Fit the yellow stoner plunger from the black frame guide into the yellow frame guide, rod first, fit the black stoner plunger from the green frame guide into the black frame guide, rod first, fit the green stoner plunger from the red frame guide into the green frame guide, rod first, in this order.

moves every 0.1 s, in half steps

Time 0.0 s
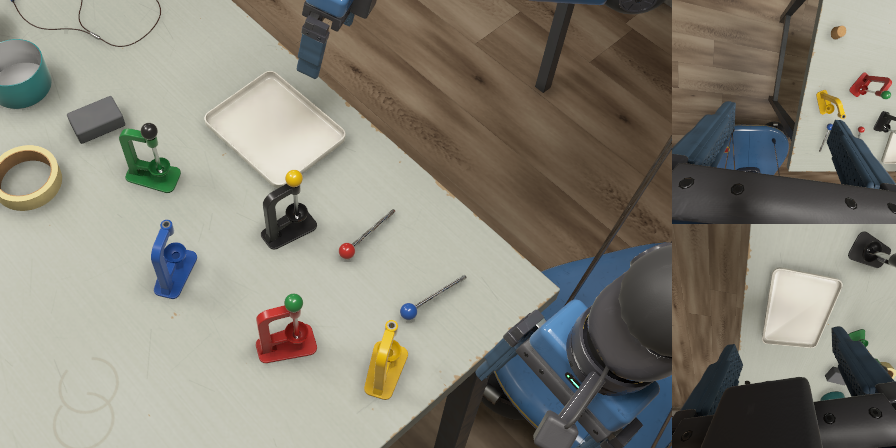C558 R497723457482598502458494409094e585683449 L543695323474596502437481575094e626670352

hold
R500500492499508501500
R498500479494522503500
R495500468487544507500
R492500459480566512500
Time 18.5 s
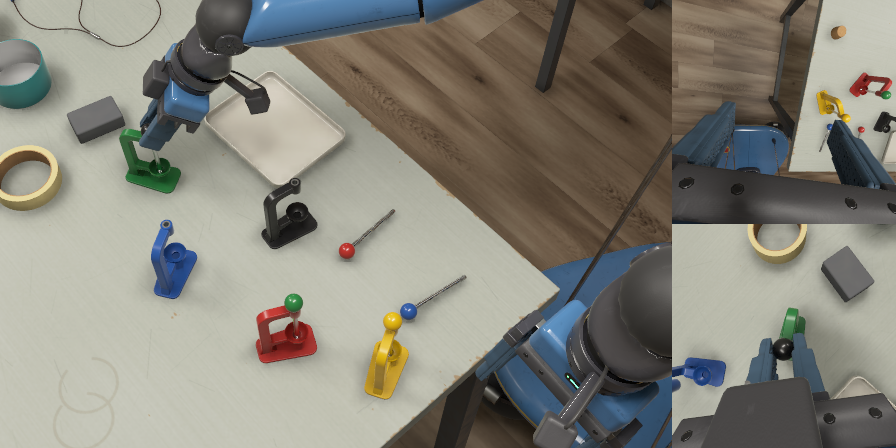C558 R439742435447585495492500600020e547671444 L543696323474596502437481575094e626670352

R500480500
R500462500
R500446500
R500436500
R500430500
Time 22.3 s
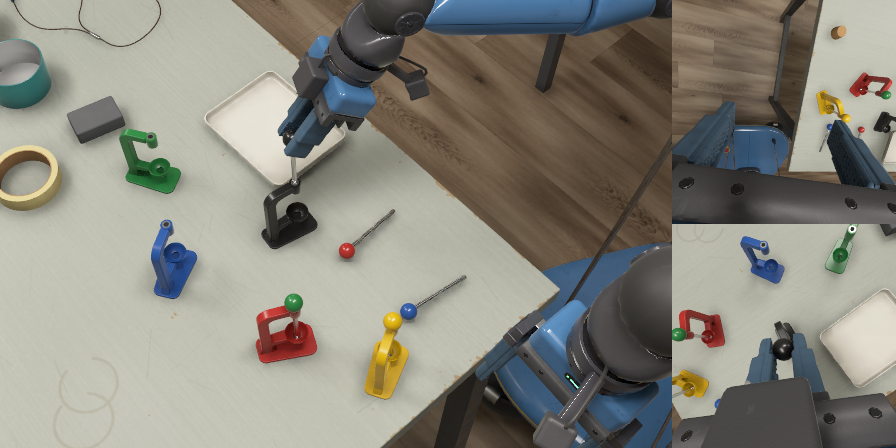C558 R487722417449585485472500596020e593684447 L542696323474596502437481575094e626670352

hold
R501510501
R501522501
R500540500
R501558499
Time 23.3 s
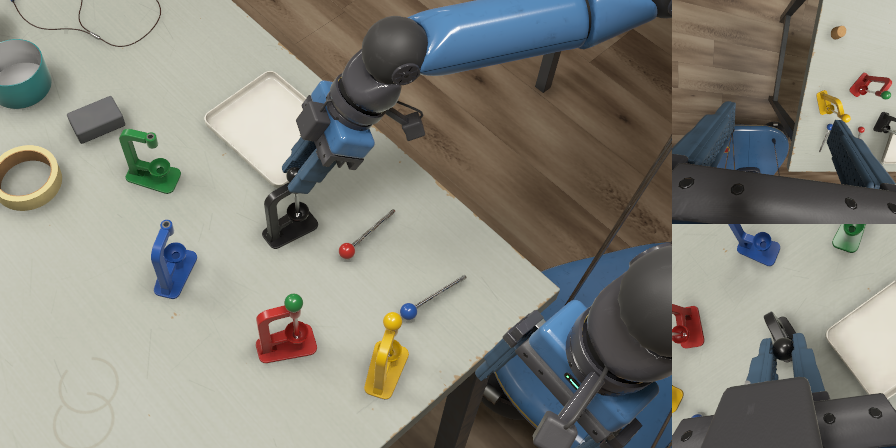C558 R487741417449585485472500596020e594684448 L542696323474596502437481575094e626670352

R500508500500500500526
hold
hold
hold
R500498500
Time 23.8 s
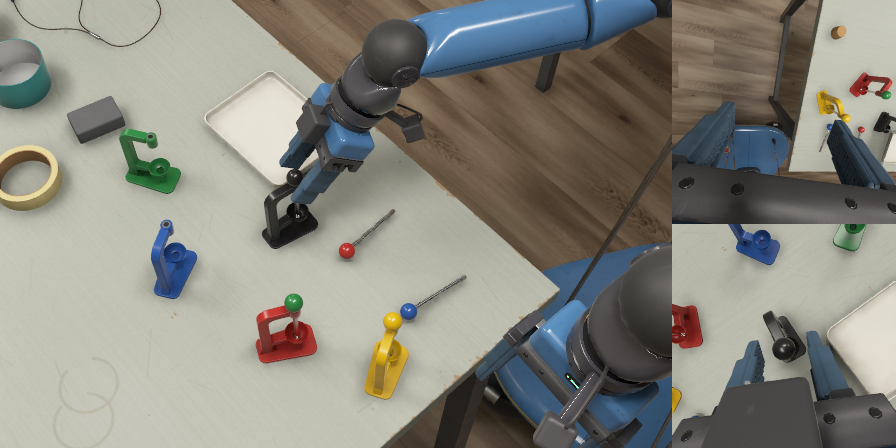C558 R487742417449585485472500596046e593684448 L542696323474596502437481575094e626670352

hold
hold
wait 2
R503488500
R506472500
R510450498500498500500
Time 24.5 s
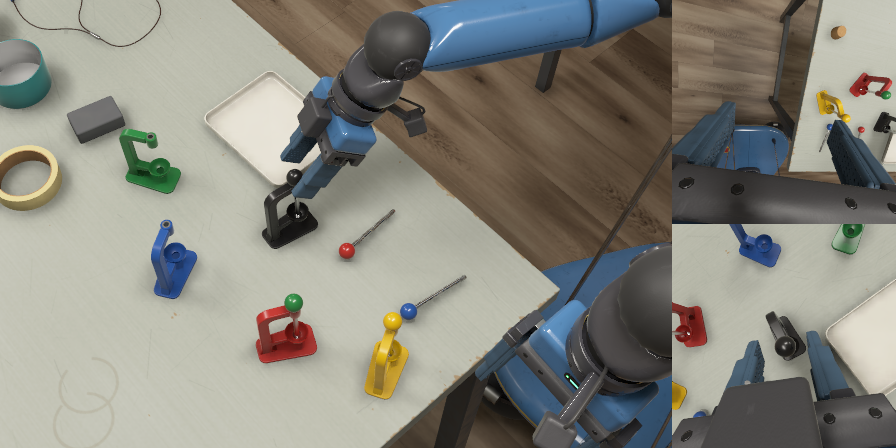C558 R488738417449585485472500596046e594684448 L542696323474596502437481575094e626670352

R513436493500494500500
R511442466501488499500
R508458438501484499500
R503478414499482499500
R500494397499478499500
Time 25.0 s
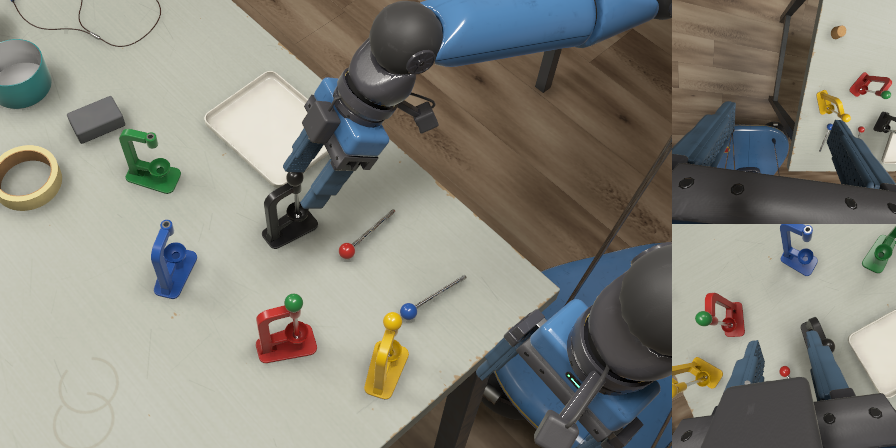C558 R490726402452585478459501591046e592684447 L543695323474596501437481575094e626670352

R500500391500478500500
R502502392500478500500
R500510402500480500500
R499520418499482501500
R498524448
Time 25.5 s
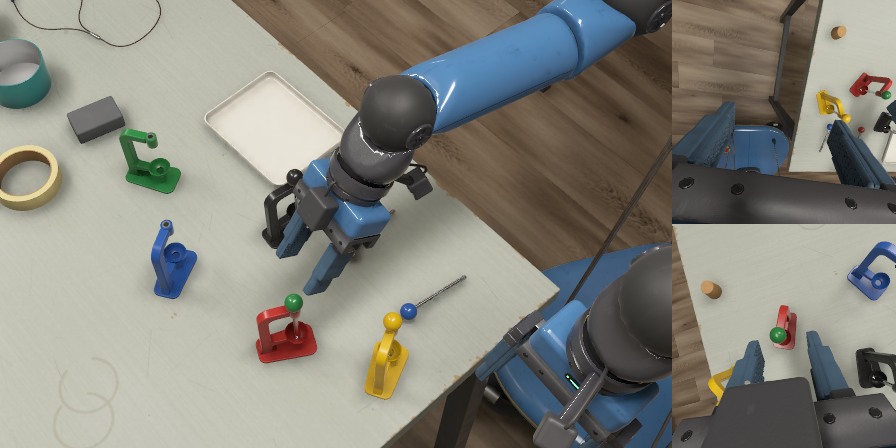C558 R490729377456585471444500583046e582683439 L542696323474596501437481575094e626670352

R497524477499496499500
R497514494
R500504500
hold
hold
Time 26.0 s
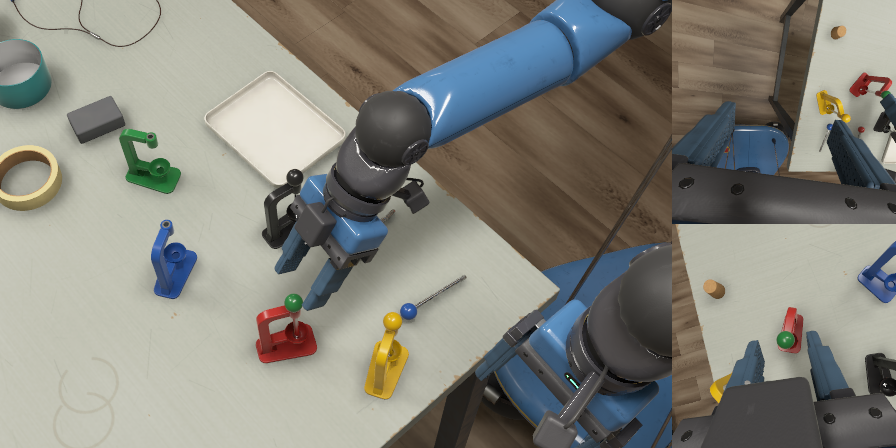C558 R489732374457585470443500582046e580682438 L542696323474596501437481575094e626670352

R499510499499498501488
R496522496
R494534497500500500500
R493536496
R494530497
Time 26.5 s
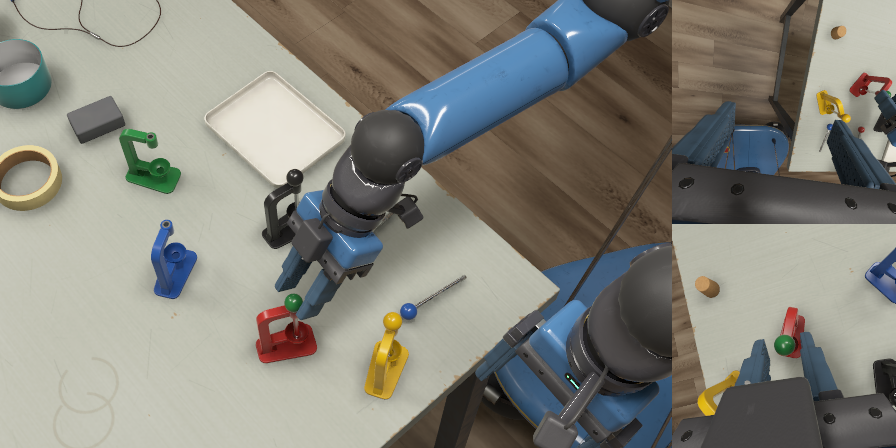C558 R488740373457585469442501582034e579682437 L542696323474596502437481575094e626670352

R497520497
R499510499
R500502500
hold
R501500501500500500466
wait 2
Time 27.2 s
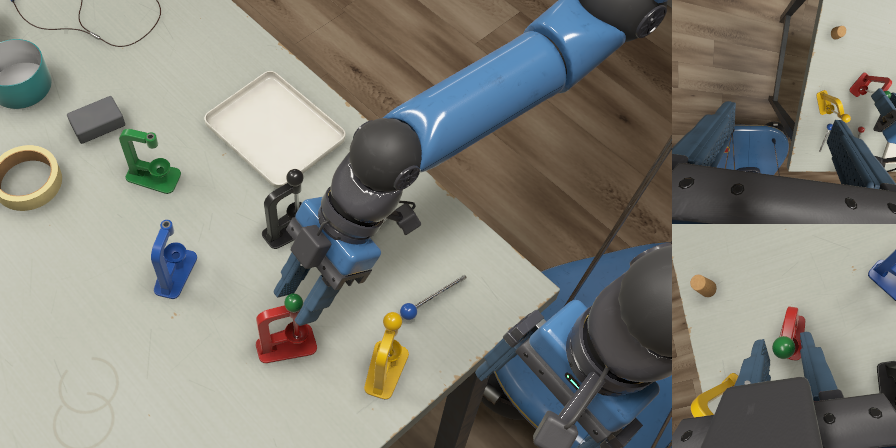C558 R488742373457585469442501582034e578682437 L543696323474596502437481575094e626670352

R500498500
hold
hold
hold
hold
R500490500
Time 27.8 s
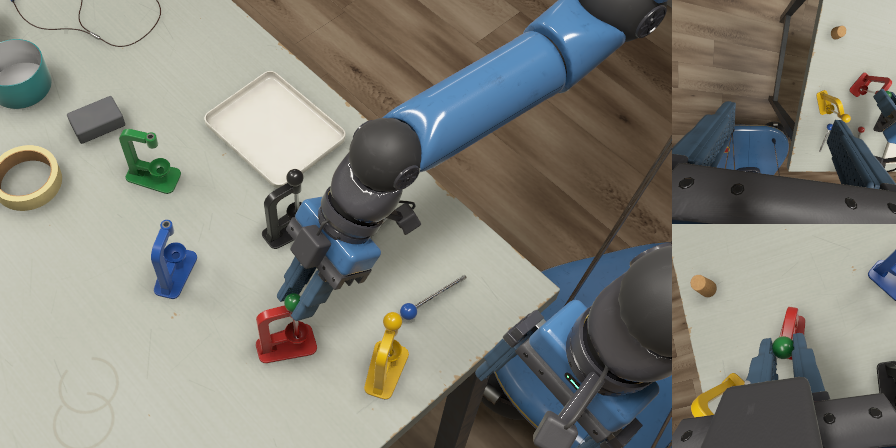C558 R488741373457585469442501582020e578682437 L543696323474596502437481575094e626670352

R500480500
R500462500
R500446500
R501436501
R501432501
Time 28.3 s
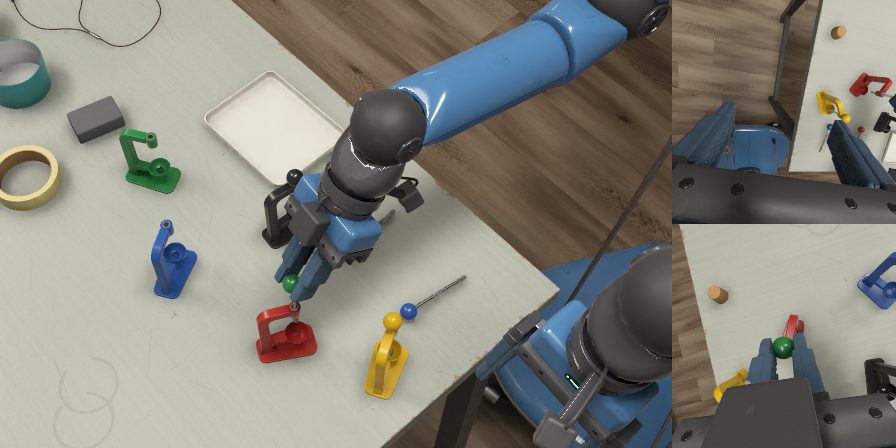C558 R488728373457585469442501582020e579682437 L542696323474596502437481575094e626670352

R500430500
R497432503
R487440516501504499500
R472452534501508499500
R454472559501514499500
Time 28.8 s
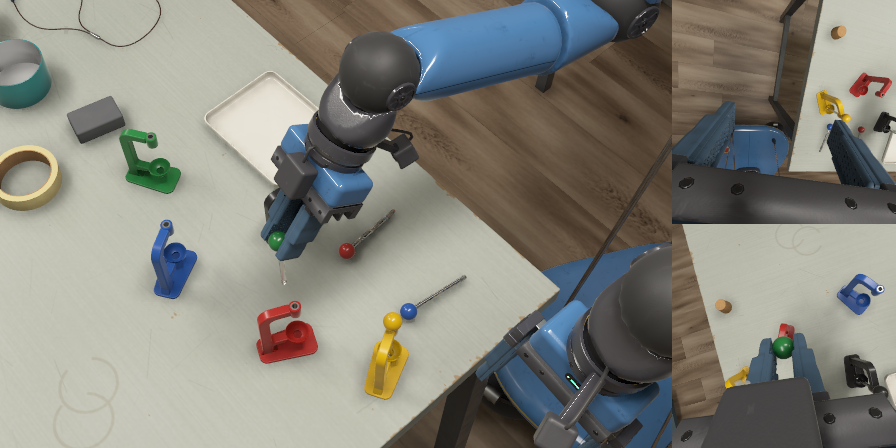C558 R484712378456585471446500584020e576681436 L543696323474596502437481575094e626670352

R437488579500520500500
R430498588500522500500
R430500591501522499500
R430498591501524499500
R430498591500524500500
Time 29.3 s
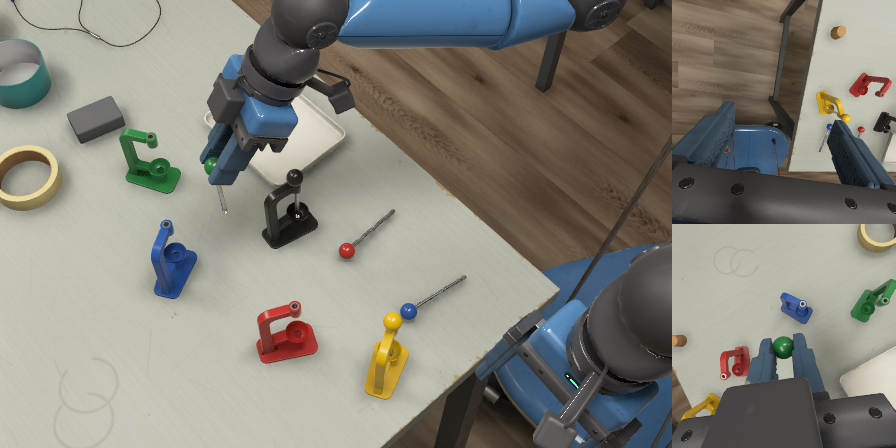C558 R464712403452586481465501594020e568679438 L542696323474596502437481575094e626670352

R432498590501524501500
R432500590501524501500
R430500591500522503500
R432500590500522503500
R437508581500520503500
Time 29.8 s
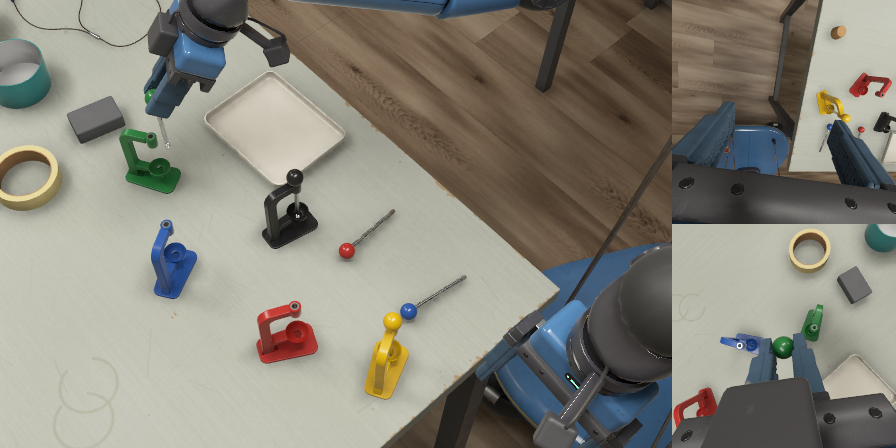C558 R447712425448585490483501599020e556675442 L543696323474596502437481575094e626670352

R447518568500516503500
R468526544501510501500
R486526520500506500500
R497516503
R501504499
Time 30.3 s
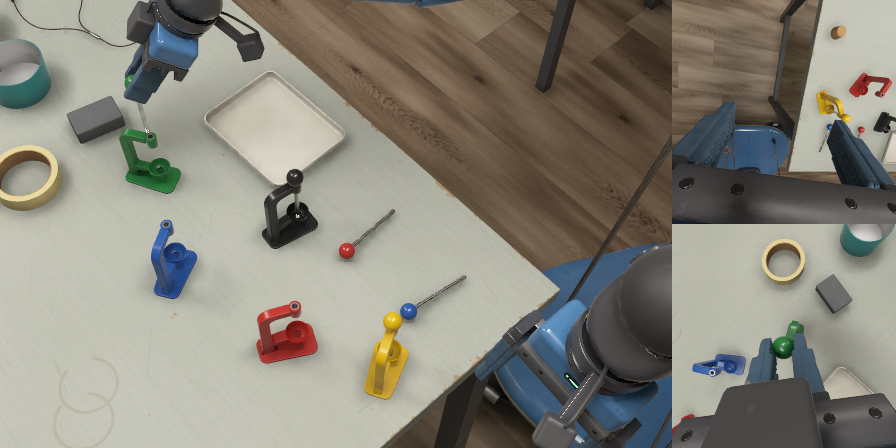C558 R439718436447585495492501600020e550672445 L542696323474596502437481575094e626670352

hold
hold
hold
R501504501
R503508500
R503510500
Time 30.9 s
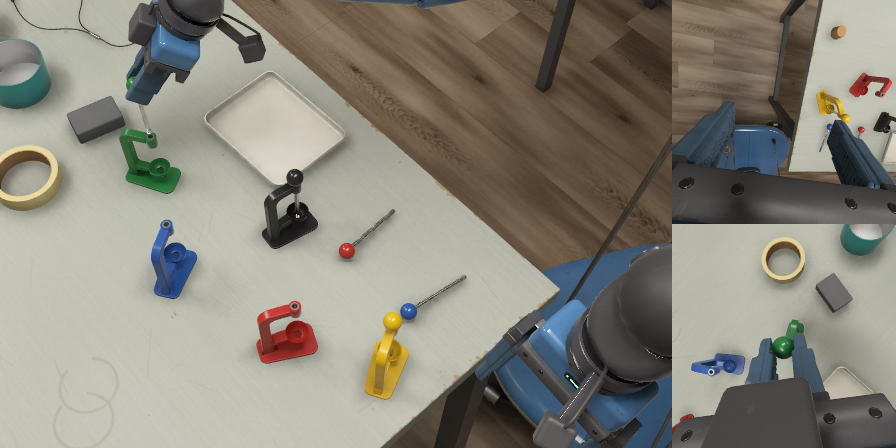C558 R439719436447585495492501600020e550672445 L542696323474596502437481575094e626670352

R501510499
R500510500
R500508500
R501506501
hold
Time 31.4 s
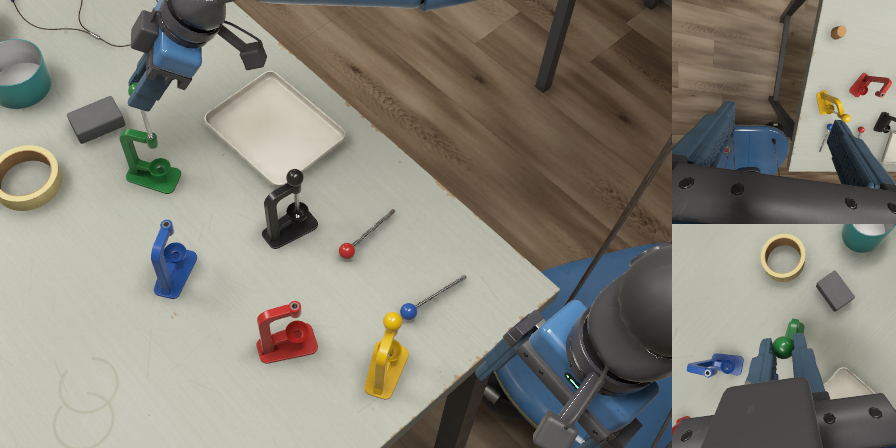C558 R439721435447585495492501600020e550672445 L542696323474596502437481575094e626670352

hold
hold
R500508500
R500522500
R501540499
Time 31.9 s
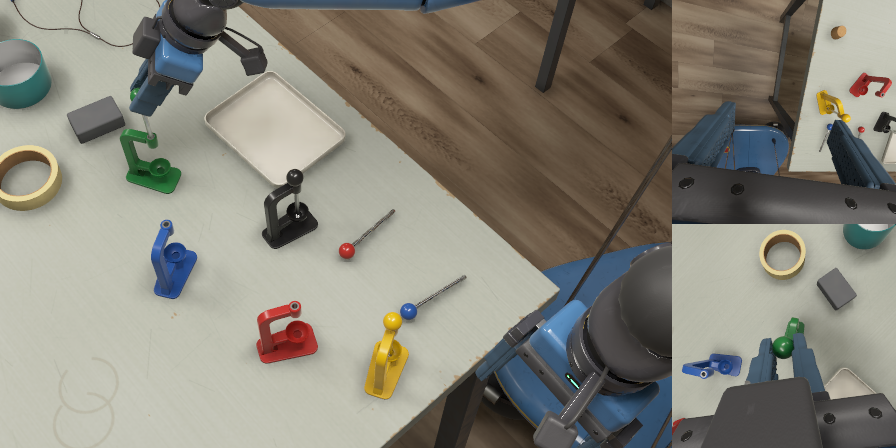C558 R439725435447585495492501600020e550672445 L543696323474596502437481575094e626670352

R501556499
R500564500
R500562500
R501546501
R503528500
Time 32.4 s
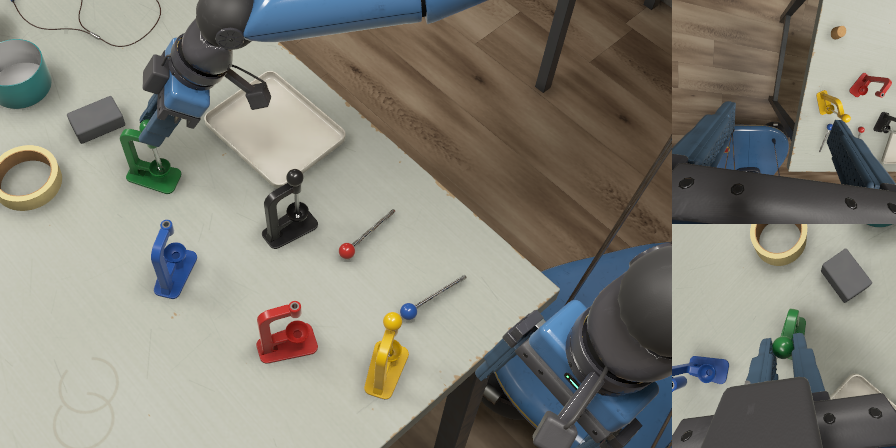C558 R439740435447585495492501600020e548671444 L542696323474596502437481575094e626670352

R503516500
R500508500500500500526
hold
hold
R500500500
